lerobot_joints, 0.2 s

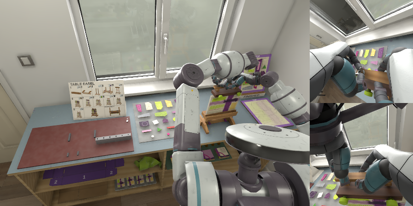R joints 95 48 -42 100 83 -60 49, 821 -142 368, -2 71 -70, 99 10 8, 9, tips 24 38 153, 25 77 154, 9 56 79. L joints 147 2 -107 70 89 -110 109, 802 -77 376, -15 12 -98, -59 -81 -1, 2, tips 25 -41 133, 27 -72 135, 9 -54 85. Torso joints 378. Base. Camera -215 347 1112, 75 0 -67, 2 -100 2
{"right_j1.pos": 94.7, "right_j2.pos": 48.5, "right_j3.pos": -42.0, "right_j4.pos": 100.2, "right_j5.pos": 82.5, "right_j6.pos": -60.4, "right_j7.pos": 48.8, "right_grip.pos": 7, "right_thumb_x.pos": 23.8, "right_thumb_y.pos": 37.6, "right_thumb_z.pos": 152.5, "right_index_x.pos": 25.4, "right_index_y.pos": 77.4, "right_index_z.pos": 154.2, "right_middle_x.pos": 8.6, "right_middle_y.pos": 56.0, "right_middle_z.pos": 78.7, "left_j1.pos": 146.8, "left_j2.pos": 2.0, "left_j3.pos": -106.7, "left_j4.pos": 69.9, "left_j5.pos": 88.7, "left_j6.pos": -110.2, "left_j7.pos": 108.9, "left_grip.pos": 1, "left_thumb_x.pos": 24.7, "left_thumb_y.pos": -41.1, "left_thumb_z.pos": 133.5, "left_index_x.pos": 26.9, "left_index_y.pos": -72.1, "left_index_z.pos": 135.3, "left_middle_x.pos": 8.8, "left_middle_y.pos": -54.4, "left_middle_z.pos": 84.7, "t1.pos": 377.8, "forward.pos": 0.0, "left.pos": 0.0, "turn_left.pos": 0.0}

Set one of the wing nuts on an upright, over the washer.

{"right_j1.pos": 94.7, "right_j2.pos": 48.5, "right_j3.pos": -42.0, "right_j4.pos": 100.2, "right_j5.pos": 82.4, "right_j6.pos": -60.3, "right_j7.pos": 49.0, "right_grip.pos": 0, "right_thumb_x.pos": 29.0, "right_thumb_y.pos": 65.7, "right_thumb_z.pos": 142.5, "right_index_x.pos": 28.6, "right_index_y.pos": 50.4, "right_index_z.pos": 143.6, "right_middle_x.pos": 8.6, "right_middle_y.pos": 56.2, "right_middle_z.pos": 78.7, "left_j1.pos": 146.8, "left_j2.pos": 2.0, "left_j3.pos": -106.7, "left_j4.pos": 70.0, "left_j5.pos": 88.7, "left_j6.pos": -110.2, "left_j7.pos": 108.9, "left_grip.pos": 5, "left_thumb_x.pos": 24.6, "left_thumb_y.pos": -37.9, "left_thumb_z.pos": 133.6, "left_index_x.pos": 26.3, "left_index_y.pos": -75.2, "left_index_z.pos": 135.4, "left_middle_x.pos": 8.8, "left_middle_y.pos": -54.4, "left_middle_z.pos": 84.8, "t1.pos": 377.7, "forward.pos": 0.0, "left.pos": 0.0, "turn_left.pos": 0.0}
